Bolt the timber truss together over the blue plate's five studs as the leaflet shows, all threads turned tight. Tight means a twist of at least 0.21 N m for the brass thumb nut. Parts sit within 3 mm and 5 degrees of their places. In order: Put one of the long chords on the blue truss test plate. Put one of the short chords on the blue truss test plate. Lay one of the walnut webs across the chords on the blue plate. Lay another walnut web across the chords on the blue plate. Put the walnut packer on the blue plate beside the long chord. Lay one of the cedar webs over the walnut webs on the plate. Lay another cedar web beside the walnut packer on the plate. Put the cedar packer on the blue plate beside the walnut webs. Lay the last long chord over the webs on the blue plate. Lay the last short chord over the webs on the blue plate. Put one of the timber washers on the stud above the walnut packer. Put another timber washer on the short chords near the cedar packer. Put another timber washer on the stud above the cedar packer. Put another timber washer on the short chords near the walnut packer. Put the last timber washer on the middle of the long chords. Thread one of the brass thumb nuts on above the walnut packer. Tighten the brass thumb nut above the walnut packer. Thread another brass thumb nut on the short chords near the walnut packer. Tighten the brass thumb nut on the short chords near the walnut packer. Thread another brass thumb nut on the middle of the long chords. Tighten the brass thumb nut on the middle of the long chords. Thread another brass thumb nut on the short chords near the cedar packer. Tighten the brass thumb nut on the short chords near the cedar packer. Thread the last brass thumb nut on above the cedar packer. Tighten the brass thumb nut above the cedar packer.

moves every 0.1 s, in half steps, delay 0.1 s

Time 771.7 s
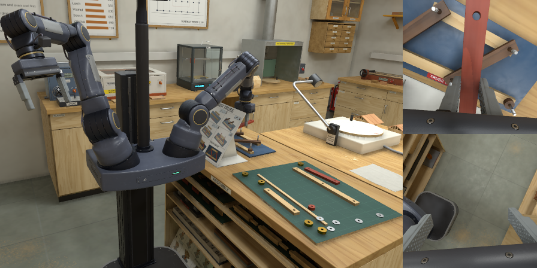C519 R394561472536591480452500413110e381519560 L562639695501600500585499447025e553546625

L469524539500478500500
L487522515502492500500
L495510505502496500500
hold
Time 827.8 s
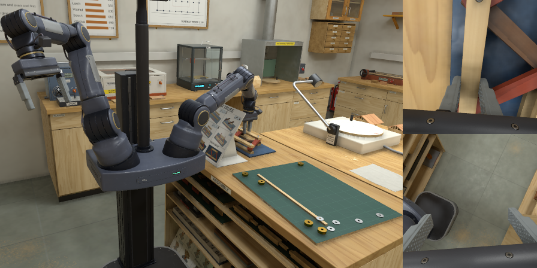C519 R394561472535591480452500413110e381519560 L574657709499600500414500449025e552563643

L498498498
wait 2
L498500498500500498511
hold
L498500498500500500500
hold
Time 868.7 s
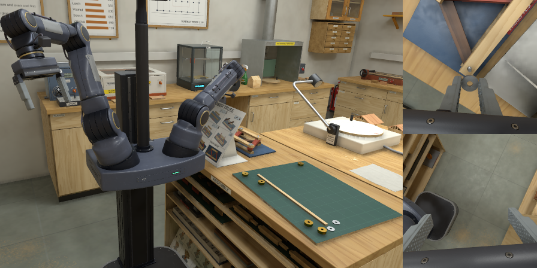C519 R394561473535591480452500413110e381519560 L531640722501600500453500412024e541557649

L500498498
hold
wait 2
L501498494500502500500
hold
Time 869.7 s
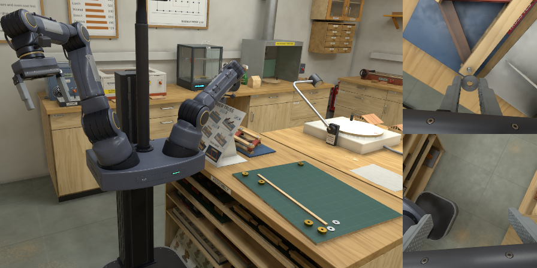C519 R394561472535591480452500413110e381519560 L531642722501600500452500412024e541557649

L504540497
L502538498
L500532498
L500522498
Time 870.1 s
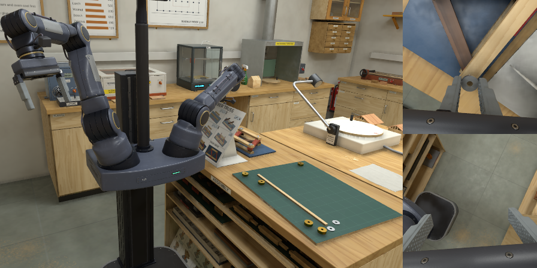C519 R394561473535591480452500413110e381519560 L531650722500600500452500412024e542561650

L500514498
L500512498
L500512498
L500510498
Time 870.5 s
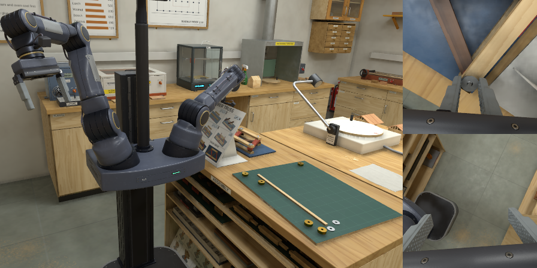C519 R394561472535591480452500413110e381519560 L531653722500600500452500412024e542562651

hold
hold
L500500498500500500512
hold
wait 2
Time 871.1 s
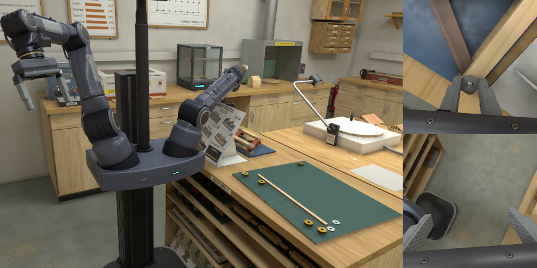C519 R394561472535591480452500413110e381519560 L531654722500600500452500412027e542563651

hold
hold
L500488498e505502497
L500464498
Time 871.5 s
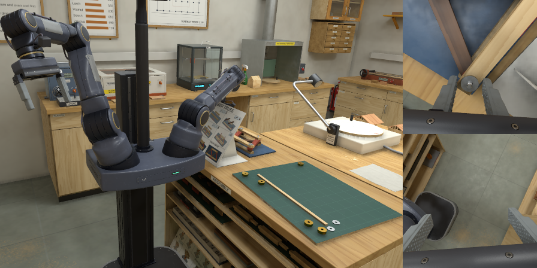C519 R394561472535591480452500413110e381519560 L531654722500600500452500412036e543563651

L514452479
L536456446
L557470417
L566488403
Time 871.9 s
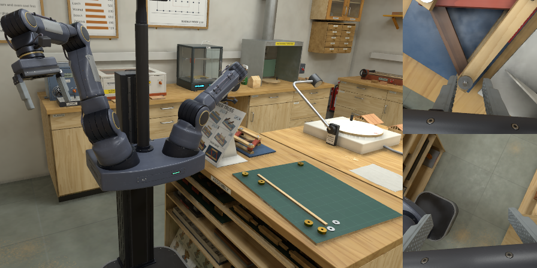C519 R393561473535591480452500413110e381519560 L537645714500600500452500412036e547553641

L569498398
L571500396
L571498394
L569498394e510464427
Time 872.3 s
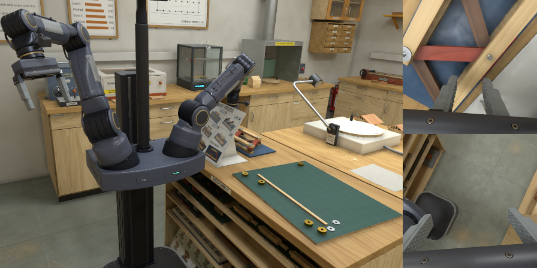C519 R394561472535591480452500413110e381519560 L552645693500600501453501412036e550543625

L571498396
L571500396
L567500399
L571500396498500500500
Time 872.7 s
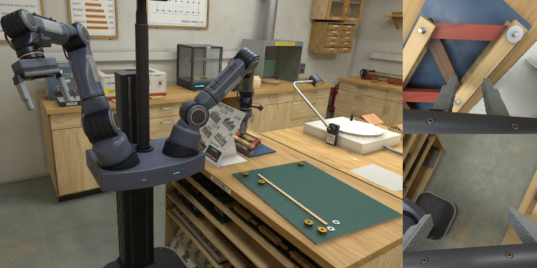C519 R394561472535591480452500413110e381519560 L567645671500600501453501412036e550536610

L571500396
L569500398e504490446
L569500394
L566500393
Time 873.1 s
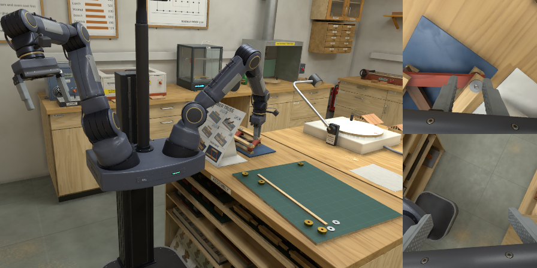C519 R394561472535591480452500413110e381519560 L583645648500600500453500412036e551533599

L560500392
L551498390
L540498386
L533500381e495498444
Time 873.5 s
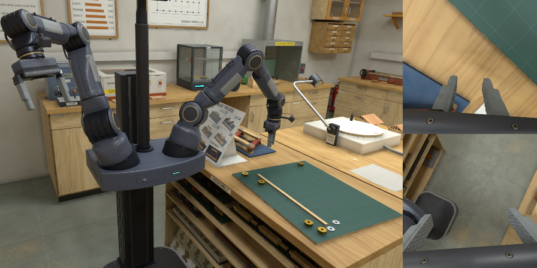C519 R394561472535591480452500413110e381519560 L596645624500600500453500412036e550532588

L527500380
L522500377
L519500380
L520500376
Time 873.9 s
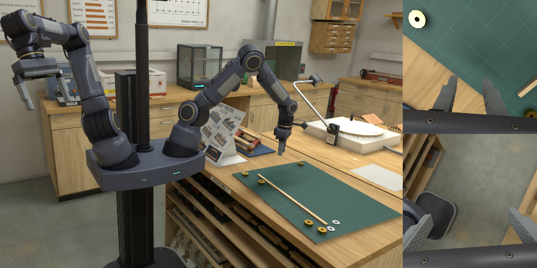C519 R394561472535591480452500413110e381519560 L602645598500600500453500412036e549533576

L521498380
L520500378e495520434
L522500377
L520500378
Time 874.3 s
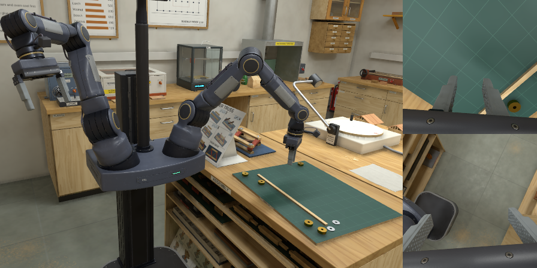C519 R394561472535591480452500413110e381519560 L607645571500600500453500412036e548536562

L520498378
L520498378
L521500382500500500500
L521500380
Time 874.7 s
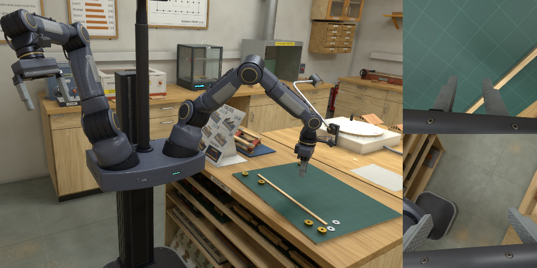C519 R394561472535591480452500413110e381519560 L612645545500600500453500412036e547544550

L519500382e503552444
L518498388e504556450
L514498409e507550464
L510500437
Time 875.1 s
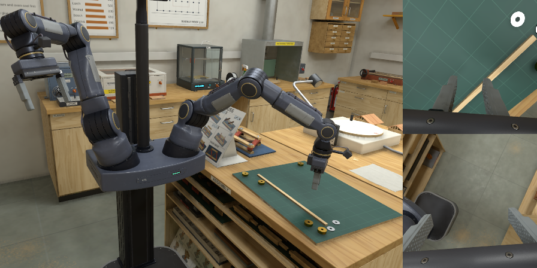C519 R394561472535591480452500413110e381519561 L616645519500600501453501412036e548555540

L505500464498500500500
L504498487
hold
hold
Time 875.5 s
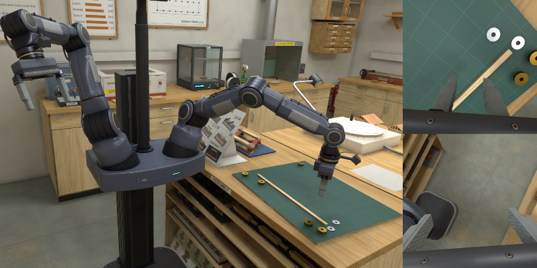C519 R394561472535591480452500413110e381519561 L618646512500600500453500412036e549558538

hold
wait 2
L497498505
L497498507
L499498504
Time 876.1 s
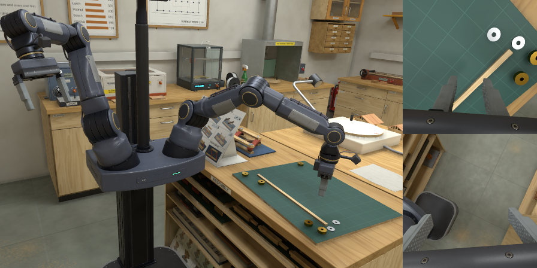C519 R394561472535591480452500413110e381519561 L617646513500600500453500412036e549558539

hold
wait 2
B508500500
B523500500
B537500500
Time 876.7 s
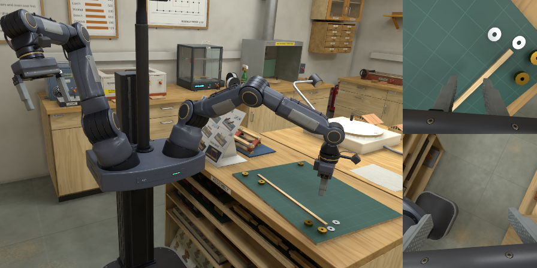C519 R394561471536591480452500413110e383519557 L618645512500600500453500412036e552558535

B543500500
B538501500
B524501500
hold
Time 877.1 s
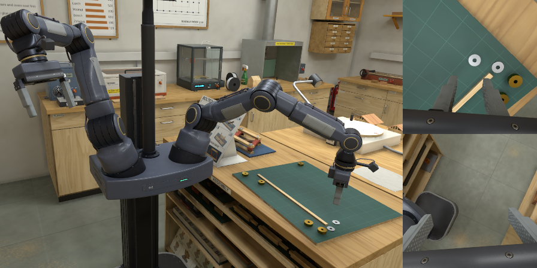C519 R404561455535592481452500412110e391519544 L628646496499600501453500412036e559558522

hold
hold
hold
hold
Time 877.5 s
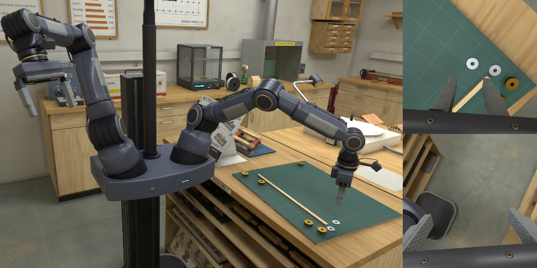C519 R403561456536591480451500413110e391519544 L627645497500600500453500412036e559558522

hold
hold
L498524500
L498554498
